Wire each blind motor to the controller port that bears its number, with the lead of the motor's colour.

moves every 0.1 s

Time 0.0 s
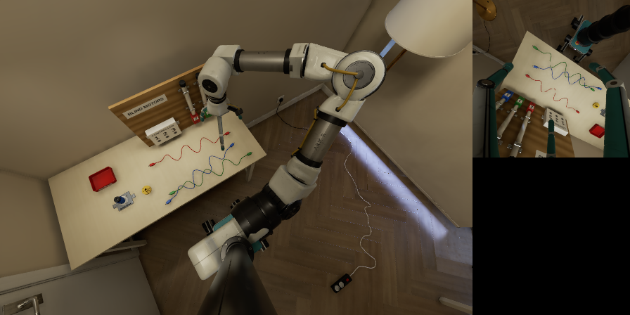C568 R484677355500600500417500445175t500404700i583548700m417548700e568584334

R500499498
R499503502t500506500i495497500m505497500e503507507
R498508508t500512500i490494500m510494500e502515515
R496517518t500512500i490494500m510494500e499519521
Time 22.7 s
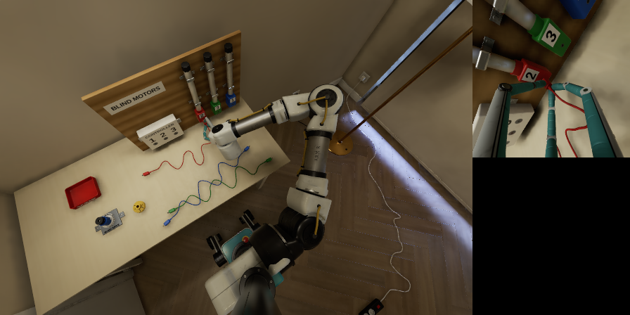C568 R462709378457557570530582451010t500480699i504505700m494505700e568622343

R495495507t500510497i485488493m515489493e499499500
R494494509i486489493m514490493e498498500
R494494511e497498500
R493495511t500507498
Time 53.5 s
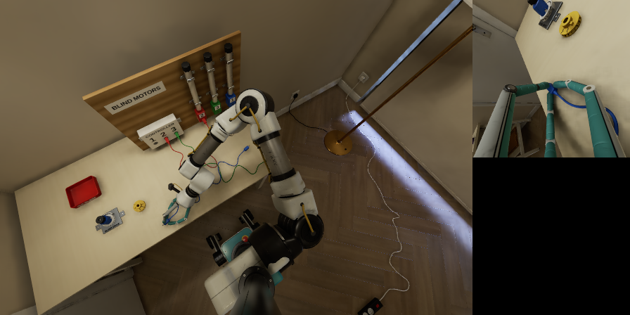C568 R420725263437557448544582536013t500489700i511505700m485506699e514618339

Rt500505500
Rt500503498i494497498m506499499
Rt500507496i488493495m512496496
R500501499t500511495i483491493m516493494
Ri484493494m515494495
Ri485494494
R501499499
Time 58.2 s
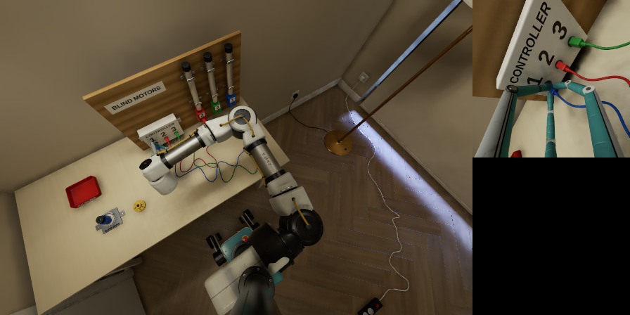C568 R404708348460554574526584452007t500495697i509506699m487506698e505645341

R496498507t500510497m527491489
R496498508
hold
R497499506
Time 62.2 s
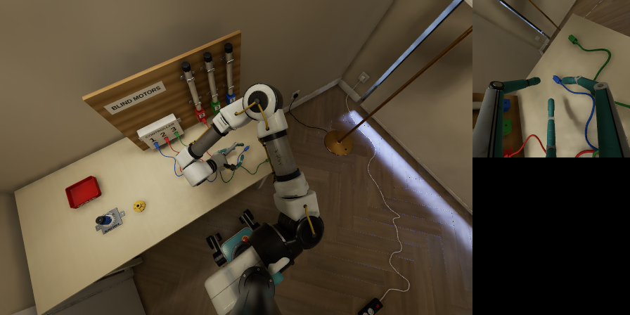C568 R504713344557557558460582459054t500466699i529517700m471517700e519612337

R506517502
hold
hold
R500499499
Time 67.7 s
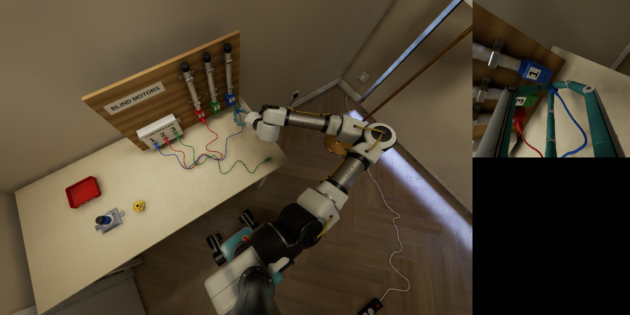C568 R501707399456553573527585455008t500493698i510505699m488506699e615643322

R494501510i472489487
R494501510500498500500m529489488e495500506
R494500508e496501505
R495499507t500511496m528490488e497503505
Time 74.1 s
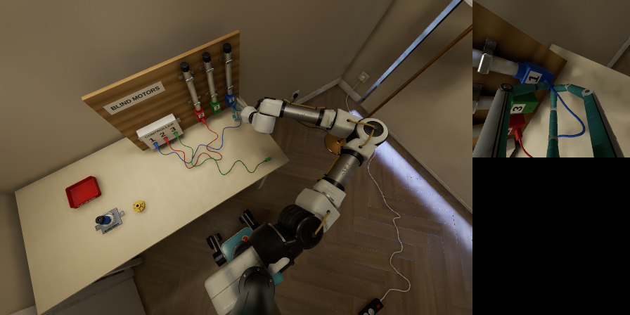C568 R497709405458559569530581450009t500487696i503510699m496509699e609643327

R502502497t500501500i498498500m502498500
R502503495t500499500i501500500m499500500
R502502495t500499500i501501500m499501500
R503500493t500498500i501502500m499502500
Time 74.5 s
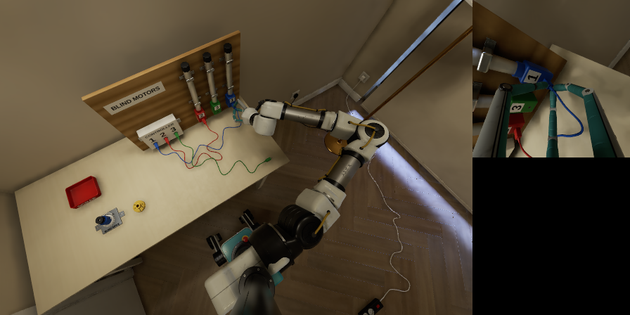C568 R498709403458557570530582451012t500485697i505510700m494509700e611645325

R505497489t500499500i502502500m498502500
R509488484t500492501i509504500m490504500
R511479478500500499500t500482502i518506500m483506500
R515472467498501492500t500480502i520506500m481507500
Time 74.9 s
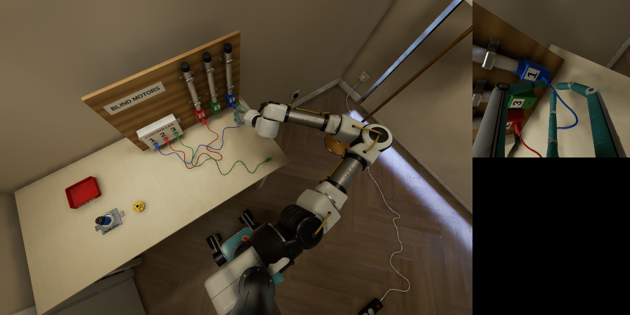C568 R501707399458557570530582451031t500475698i514514700m485513700e615647321

R518472456496501484500t500488501i515503499m487504500
R517480451493501476500t500497500
R514489451492500472500t500502500e481474514
R511497453491501469500t500503500
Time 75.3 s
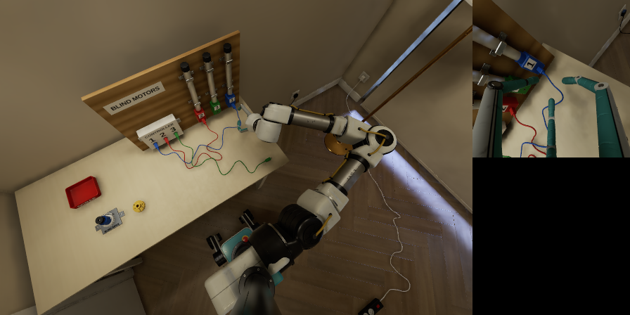C568 R508701384473569567546570446056t500464699i529517699m472517700e615644322

R511500455491501468500t500503500
R511502455491501468500
R511502456491501468500
R510503456492501468500e441461526
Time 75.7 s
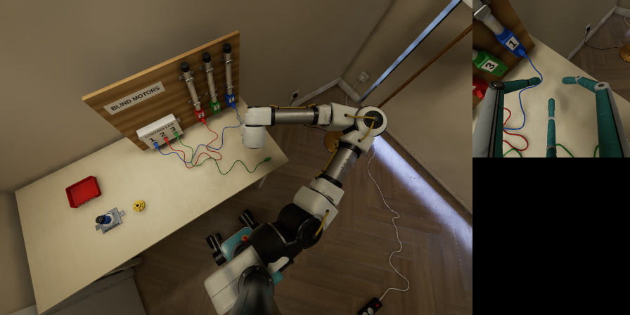C568 R513703369501581559567543440054t500466699i529517699m472517700e600631332

R510503457492502468500
R510504457492502469500
R511504457491502469500
R511505456491501469500
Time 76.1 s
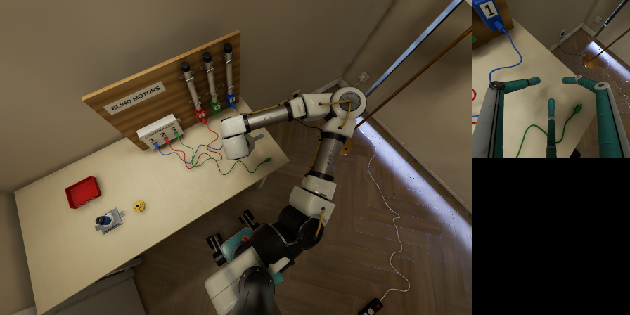C568 R519703355528581552576514436054t500466699i529517699m472517700e578619339

R511506456491501469500e427487512
R511508456491501469500e423487507
R512511458492501470500e422488502
R514520465493501474500e431498501
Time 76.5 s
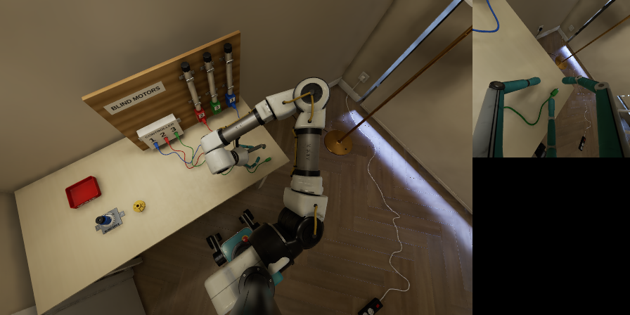C568 R526706338560568543573476436054t500466699i529517699m472517700e551614343

R515529475494501479500e446515504
R513532486e467522506
R510529495498501494500
R506518499
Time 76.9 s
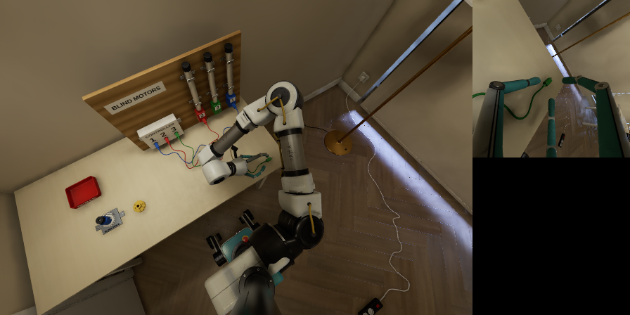C568 R532715332572557539566459437054t500466699i529517699m472517700e536619344

hold
R500501499500500501500
hold
hold
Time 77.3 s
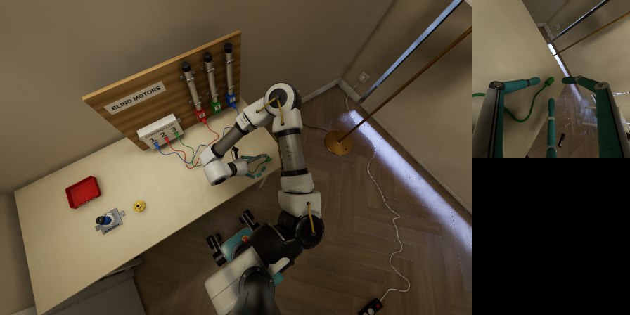C568 R532717332572557539566459437054t500466699i529517699m472517700e536621345

R505501502t500502500i498499500m502498500
R511503505t500504500i496498500m504497500
R516505508500501500500t500504500m504497500
R516506509t500504500i496497500m505497500
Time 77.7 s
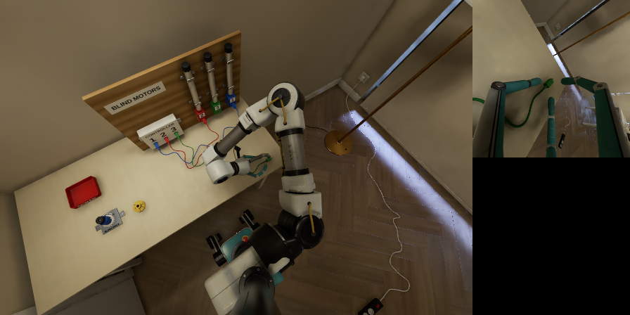C568 R535719334572557538566459437047t500470699i526515699m475515700e539621345

R513507507t500504500i496497500m505497500
R510508505t500504500m505497500
R507509502t500504500i496498500m505497500
R504508501t500504500i496498500m505497500
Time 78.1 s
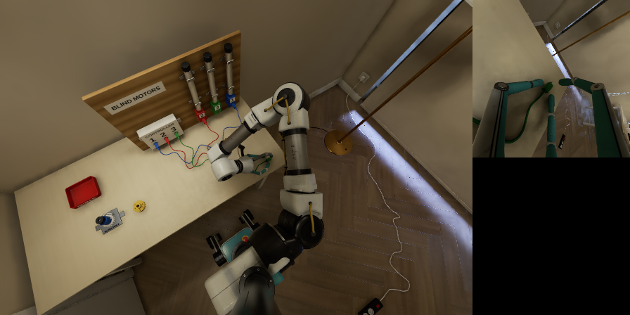C568 R539722336573557538565459437035t500475699i522512699m481511700e543623346

R501508500t500504500i496498500m505497500
R500506499t500504500i496498500m505497500
R499505499t500504500i496498500m505497500
R500505498t500503501i496498501m505497500
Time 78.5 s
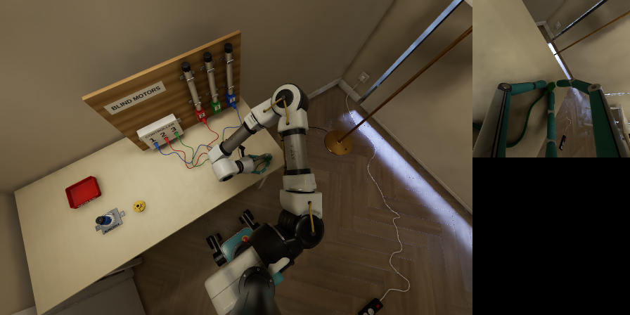C568 R539724336573557538565459436024t500481699i517510699m486508700e542624347

Rt500503501i496498500m505497500
R501503498t500497501i496497500m500499500
Ri495497500
hold
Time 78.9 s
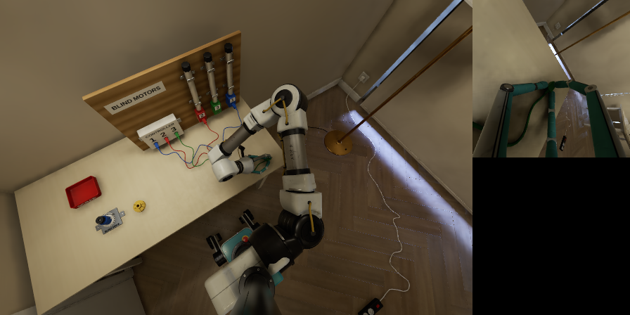C568 R539724337573557538566459436015t500485698i512507700m489508700e542625347

Ri496497500m500499499
Ri495497500
Ri495497500
Rt500499501i497498499m503497499
Rt500505499i491495495m510493496
Rt500510497i485491492m516490493
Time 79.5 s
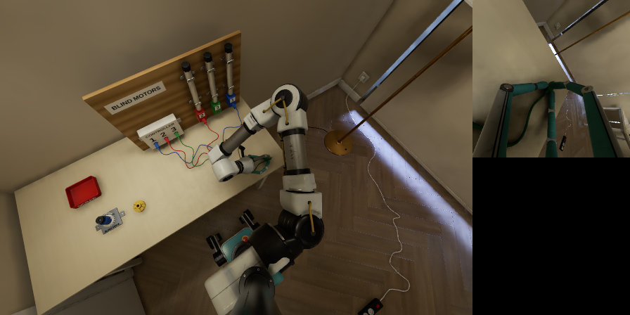C568 R539724337573557538566459436010t500486698i508504699m490507699e542625347

Rt500511496i483490492m516489493
hold
Rt500510497m514489494
R500500498
R498494498
R495485498500499501500
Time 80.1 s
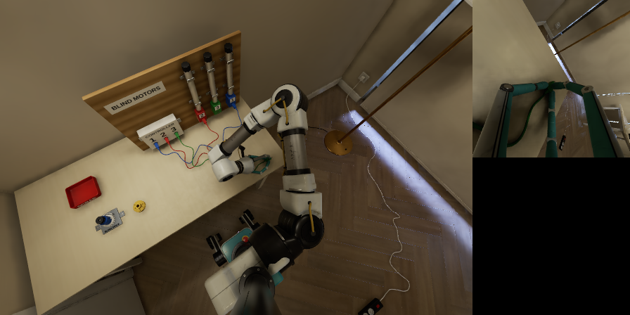C568 R539724336573557538565459437009t500486698i506503699m490507699e542625347

R486471502501492500500
R477461507501483500500t500507498i492496497m510492496
R470462514502475499500e489465486
R468470520502471499500
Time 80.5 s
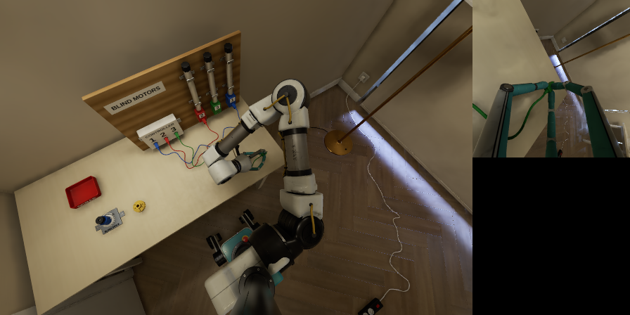C568 R531713341563557553577460450009t500485698i506503699m490506699e541616344

R468478524503469499500m510492496
R469482526502468499500
R470484527503467499500
R471486527503467499500
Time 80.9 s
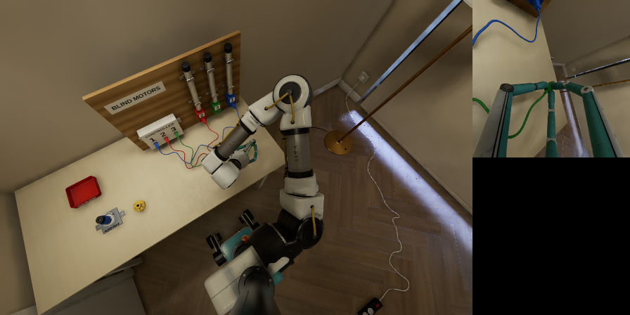C568 R519707352540554574590460481009t500485698i506503699m490506699e540608340

R472489527502467500500
R472491528502467500500
R471493528502467500500e546495496
R471495528503467500500t500508497i491495496m510490495e559509501
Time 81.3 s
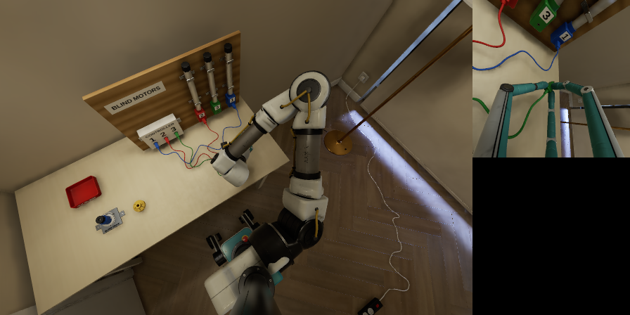C568 R507704363509552585590459516009t500485698i506503699m490506699e549602337

R471498529502467500500t500507498i492496497m510491496e574523502
R472499530502467500500t500509497i491495496m511490495e584532499
R472500531503467499500t500511497i489494495m513489494e589540495
R471500532503468500500t500512496i488493494m515488493e586547490
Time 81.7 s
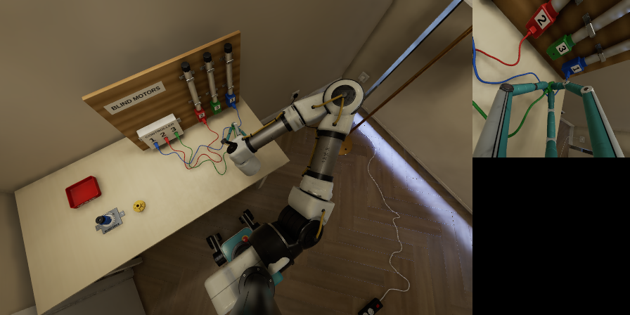C568 R495704373477550583577458547009t500485698i505502698m490506699e575610337

R471503533503471500500e574550489
R472505534502475500500e554548491
R476507530502484500500i489493495e532537497
R482507524e514527502
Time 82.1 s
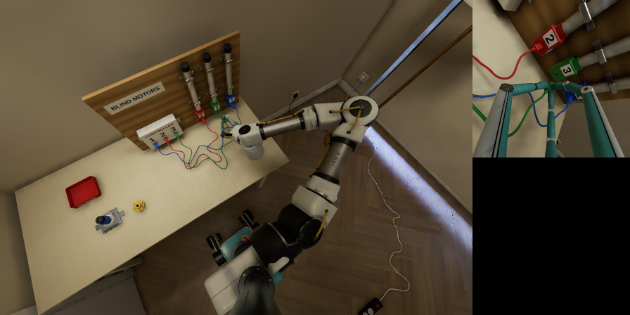C568 R484706384456548576562456564008t500485698i505502698m490506699e593625334

R489506514500497500500
Rt500508498i494496498m509491496
hold
hold
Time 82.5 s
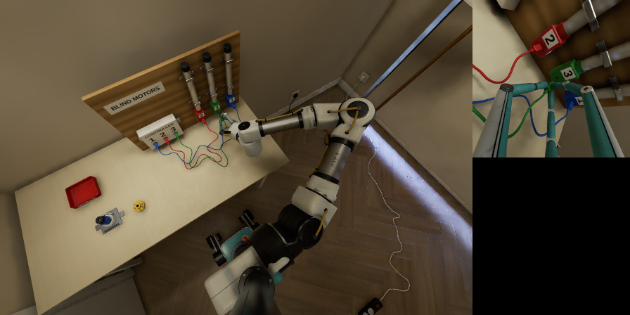C568 R482707387455549575561456565009t500485698i505502699m489506699e593628335

R500499499500500501500
hold
hold
R498499502t500511496i492495496m512489494
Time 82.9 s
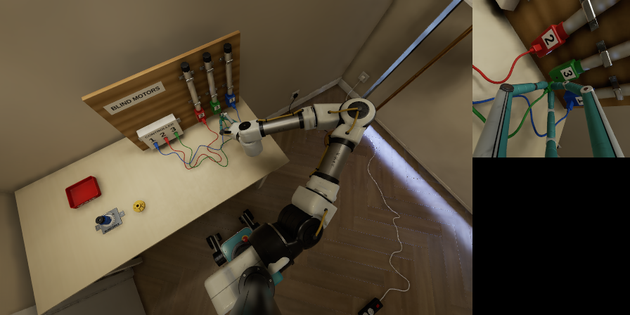C568 R482707387455548575562456566009t500485698i505502699m489506699e594629335

R497499506500499500500t499514495i488493494m516487492e503508500
R495500509501498500500i487492494m516486492e505510500
R496500510m517486492e506513500
R495499508t499514495e503510501
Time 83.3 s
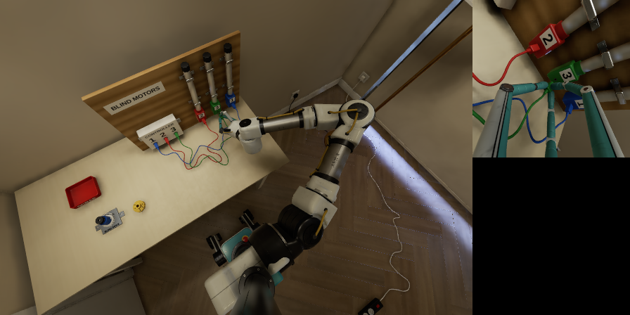C568 R481707390453548574561456566008t500485698i505502698m490505699e594631335

R495498507t499514495i488493495e501509502
R495498506t499514495e501509502
R495498506e501509501
R496498506e501507501
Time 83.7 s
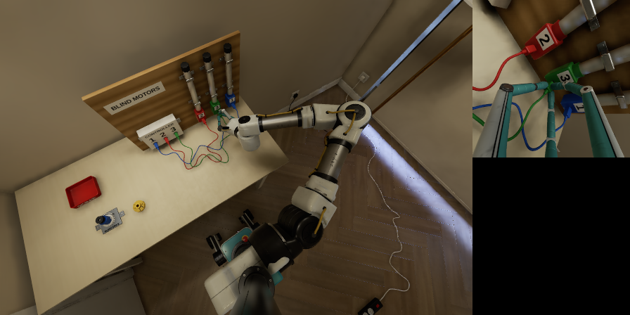C568 R479707393453548574561456566008t500486698i505502698m490505699e594634336

R496498506e501508500
R496497507t499516494i486491494m519484490e501506501
R495497508t499518493i484490492m522483488e500507501
Rt499521492i482489491m525482486e500505501
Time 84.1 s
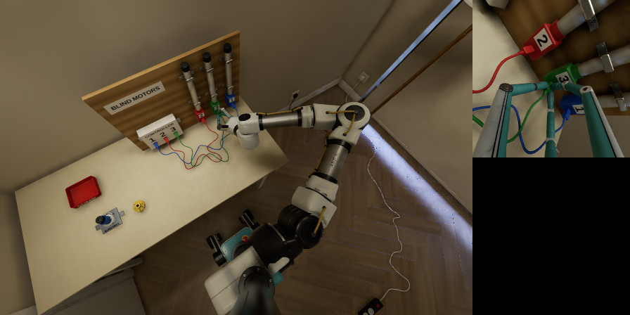C568 R478707395453548574560456567007t500485697i503501697m489504699e594636337

Rt499521492i483490492m525482487
Rt499520492
Rt499520493
hold
Rt499515495i488492495m519487491
R498500501t500505499i496497499m507495498
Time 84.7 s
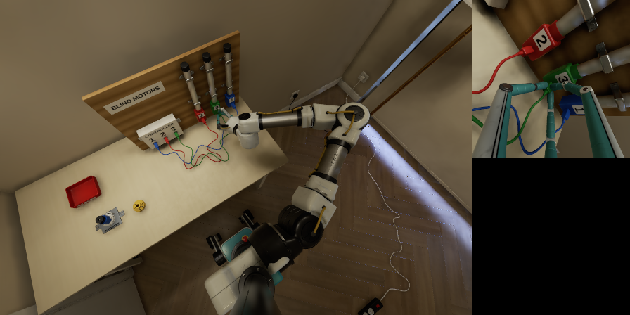C568 R478707395453548574560456567007t500486697i503501697m489505698e594636337

R500501498t500499500i501500500m499500500e506507499
R500501497t500499500i501501500m499500500e505512498
R501501496500500500500t500499500i502501500m499501500e508510498
R502500494497501498500t500498499i503501500m499501499e504503499
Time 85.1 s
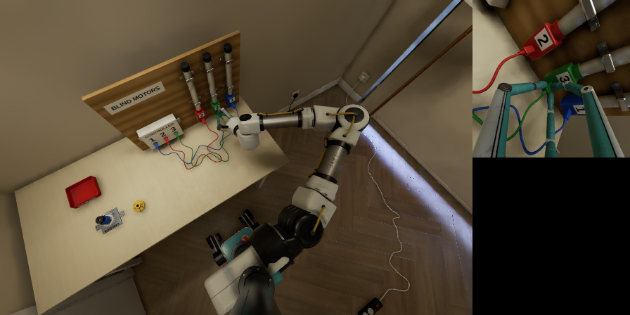C568 R479707394453548574561456566012t500483697i505502698m487506699e595639336

R503502490494501496500t500494500i507504501m495504500
R503504490493501495500t500491501i513508501m493505500
R503505490493501496500t500493502i512508501
R502504493t500497502i509506501
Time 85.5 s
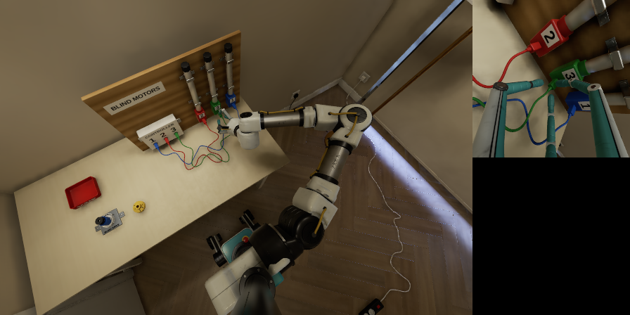C568 R481709390457556571559459569033t500474699i518509699m480511699e596637336

Rt500501501
Rt500503501
Rt500502500
hold
Rt500506501m506497501
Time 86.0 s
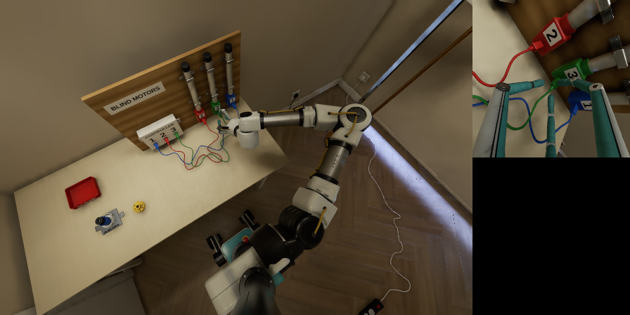C568 R481710389457557570559459569033t500477699i520511699m480511699e595637336

Rt500505502m505498502
Rt500506501m505498501
Rt500508499m507496500
Rt500510499m508495499
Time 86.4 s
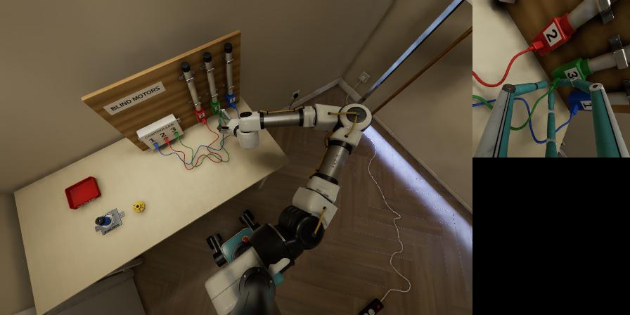C568 R481710389457557570559459569024t500484701i520511699m486508700e595637336

Rt500509499m508495499
hold
hold
Rt500503499m504498499
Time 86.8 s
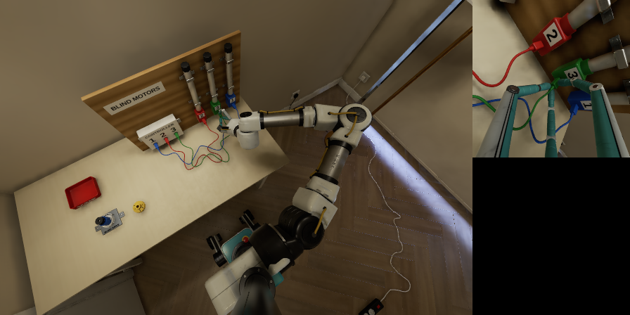C568 R481710389457557570559459569013t500492700i520511699m493504700e595636336

Rt500504499m505497499
Rt500505498m506497499
Rt500505498m507496498
hold
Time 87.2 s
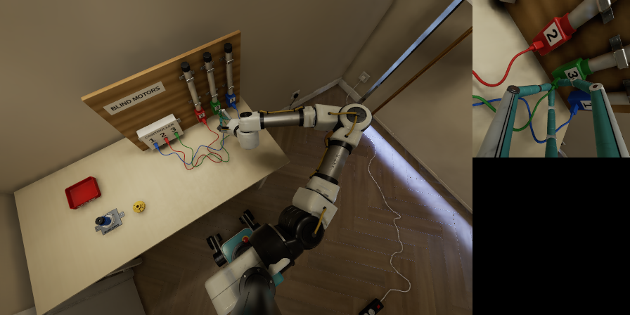C568 R481710389457557570559459569010t500495699i520511699m495503700e595637336

Rt500504499
hold
Rt500498501i496498500m500499500
hold
